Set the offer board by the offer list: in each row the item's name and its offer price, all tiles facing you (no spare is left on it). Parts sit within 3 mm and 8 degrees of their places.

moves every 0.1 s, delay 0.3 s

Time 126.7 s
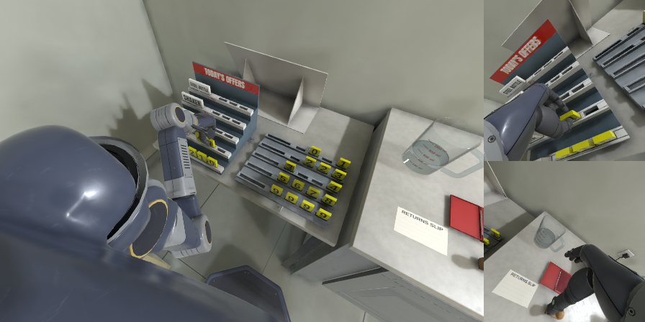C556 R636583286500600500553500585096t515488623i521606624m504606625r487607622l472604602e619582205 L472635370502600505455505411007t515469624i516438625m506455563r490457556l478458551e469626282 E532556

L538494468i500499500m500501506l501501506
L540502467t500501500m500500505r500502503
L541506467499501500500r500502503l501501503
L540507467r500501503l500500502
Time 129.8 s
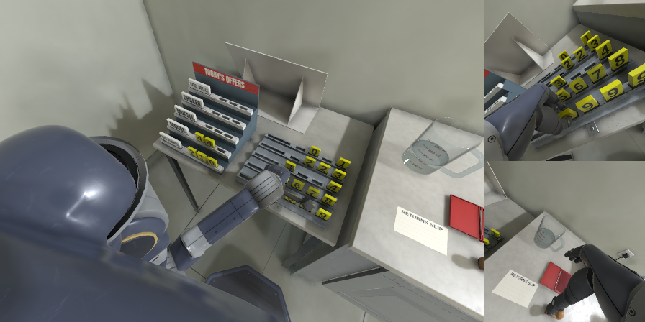C556 R636583286500600500553500585096t515488623i521606624m504606625r487607622l472604602e619582206 L530649324502600503454504411000t515464625i516442626m507457574r490460566l479461559e453627262 E532556

L498498499t501488497i502512496m500500497r500500497l501499497
L498491499t501488497m500500497r500500497
L498482500m500500497r500500497l500500498
L493476505t501489496m500500497r500500497l500500498
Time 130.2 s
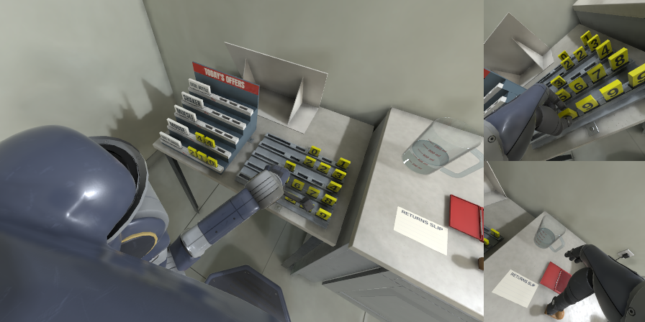C556 R636583286500600500553500585096t515488623i521606624m504606625r487607622l472604602e619582206 L530649324502600503454504411000t515464624i516444625m507457571r490460563l479461557e453627262 E532556

L485476511
L474481520m500500497r500499497l500499498
L464487528
L459491532m500500497l500499498
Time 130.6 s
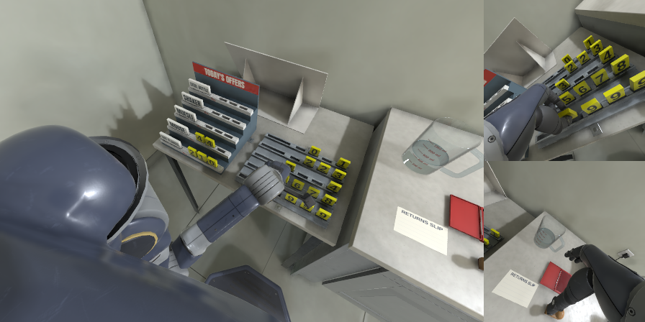C556 R636583286500600500553500585096t515488623i521606624m504606625r487607622l472604602e619582206 L528641325502600503454504411000t515463624i516443626m507457567r490460559l479460554e456627263 E532556

L458493533m500499498r499499499
L458494533
L459494533
L459494532m500499499r500498499
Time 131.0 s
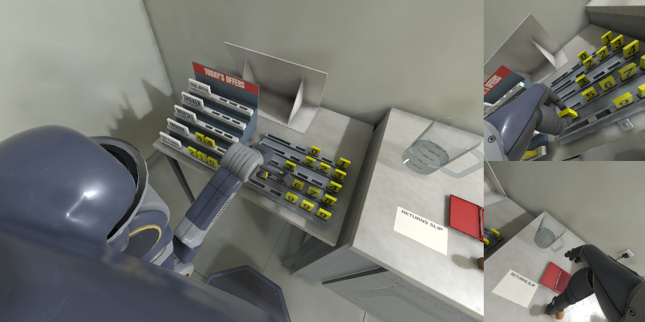C556 R636583286500600500553500585096t515488623i521606624m504606625r487607622l472604602e619582206 L513636338502600503454504411000t515464624i517444626m507456564r490459557l478459552e458627263 E532556

L459494532
L463495529
L468497524
L475501519
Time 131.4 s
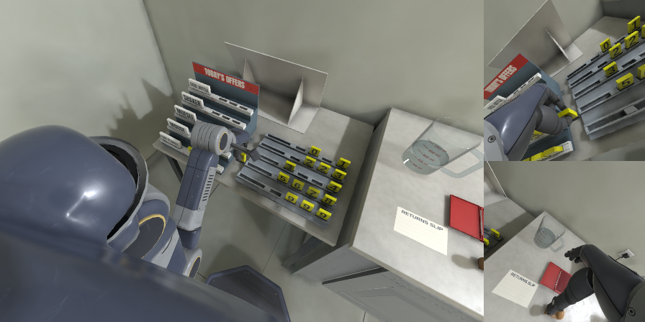C556 R636583286500600500553500585096t515488623i521606624m504606625r487607622l472604602e619582206 L495634352502600503454504411000t515464624i517444626m507455563r490458556l478459551e465628269 E532556

L481503514
L488505508
L493506504
L497504501
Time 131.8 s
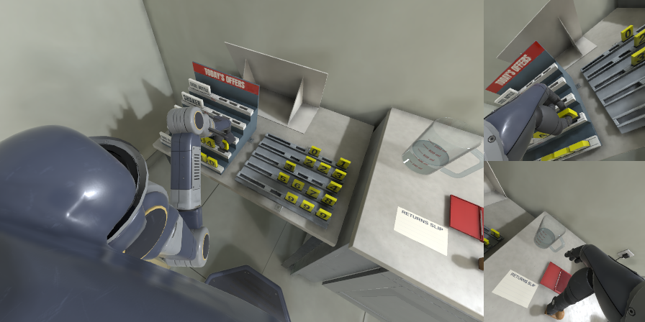C556 R636583286500600500553500585096t515488623i521606624m504606625r487607622l472604602e619582205 L483633362502600503454504411000t515464624i517444626m507455563r490457556l478459551e468627277 E532556

L499501500
hold
hold
L500504499501499499500t502489497
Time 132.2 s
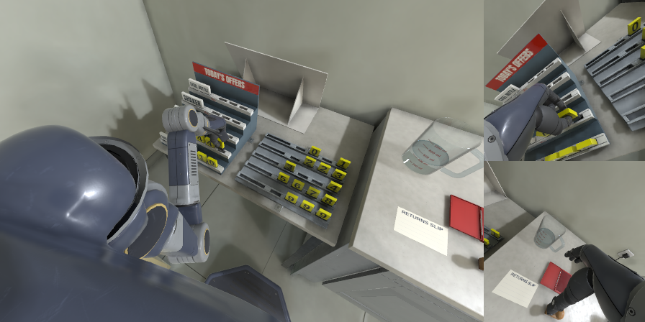C556 R636583286500600500553500585096t515488623i521606624m504606625r487607622l472604602e619582205 L481635364502600503454504411000t515464624i517444626m507455563r490457556l478459551e468627277 E532556

L500508499502497499500
L500509499
L500508499
L499509499
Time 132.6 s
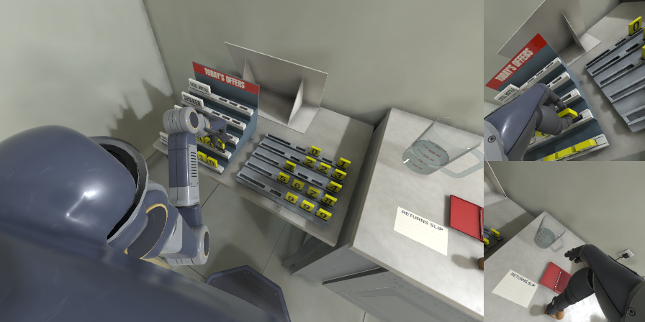C556 R636583286500600500553500585096t515488623i521606624m504606625r487607622l472604602e619582205 L481637364502600505456505410000t515464624i517444626m507455563r490457556l478459551e467627274 E532556

L499509500
L499507500
L500504499
L500502499
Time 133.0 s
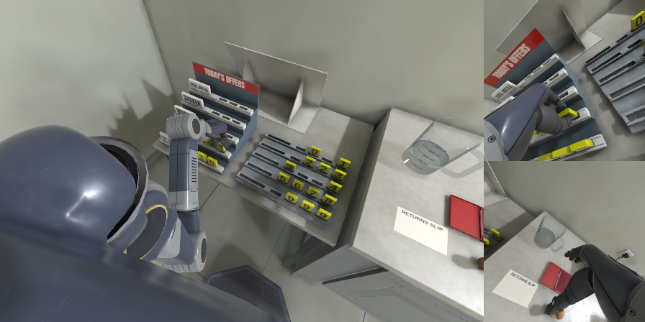C556 R636583286500600500553500585096t515488623i521606624m504606625r487607622l472604602e619582205 L481641364502600505457505410000t515464624i517444626m507455563r490457556l478459551e466627272 E532556

hold
hold
Lt501494498i500506498
L499500500t500499500i500500501
Lt500501500i500498500
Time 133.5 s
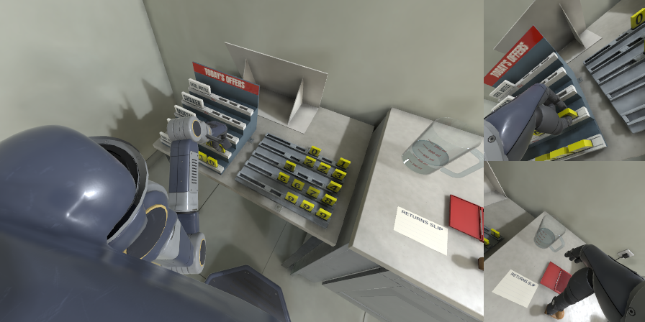C556 R636583286500600500553500585096t515488623i521606624m504606625r487607622l472604602e619582206 L481642364502600505457506410000t515464624i517444626m507455563r490457556l478459551e466628271 E532556

L499498499t500503500i500498499
L499492499t500504500i500497499
L500483499t500507500i499493500m500500502r500501502l500501502
L503473499t500504500i499494500m500503504r500503503l500501504
L510467497m500501504r500501505l500501503e512497519
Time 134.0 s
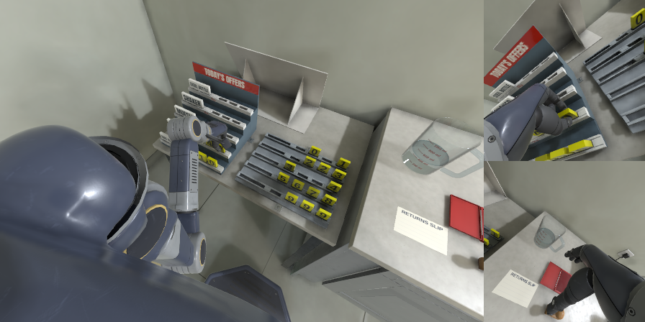C556 R636583286500600500553500585096t515488623i521606624m504606625r487607622l472604602e619582205 L481641364502600505456505410003t515466625i516442626m507455562r490457556l478459551e466627272 E532556

L526473493m500501507r500501503l501501505e512497512
L541485489r500500502
L548496486499501500500m499499504r500500502l501501504
L551504486m499500502r500500502l500500502
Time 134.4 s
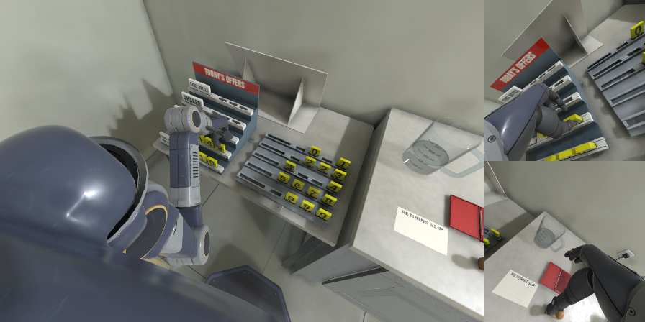C556 R636583286500600500553500585096t515488623i521606624m504606625r487607622l472604602e620582205 L485630363502600505457506410010t515471625i515435625m507456567r490459560l478460555e470627278 E532556

L551508486m500500502r500500502
L551508486m500500502r500500502
L551508486500501500500m500500502r500500502
L552508486r500500502
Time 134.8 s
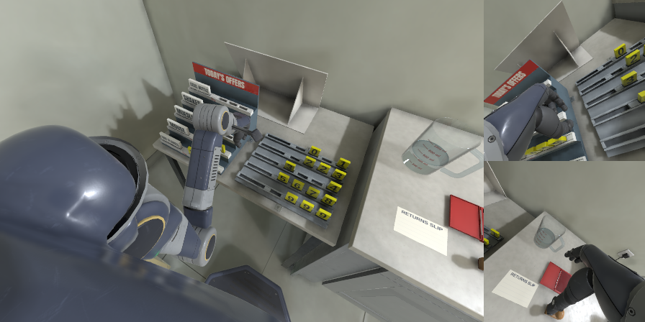C556 R636583286500600500553500585096t515488623i521606624m504606625r487607622l472604602e619582205 L506629358502600504456505410010t515471625i515435626m506457572r490459563l478461559e471627276 E532556

L551510486499501500500
L548513487
L537519490
L524526493
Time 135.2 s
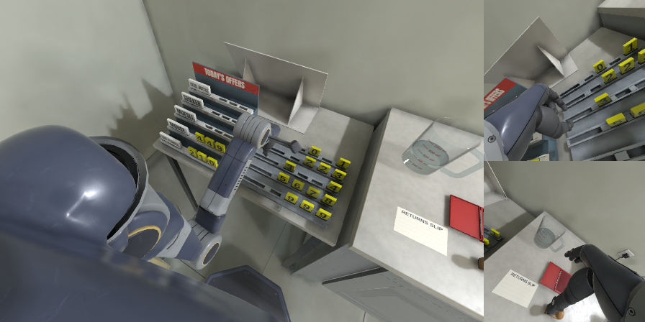C556 R636583286500600500553500585096t515488623i521606624m504606625r487607622l472604602e619582205 L529633352502600504455504411010t515471625i515435626m506457574r490459565l478461559e475626277 E532556

L511527496
L503524498
L499518499
L498512500
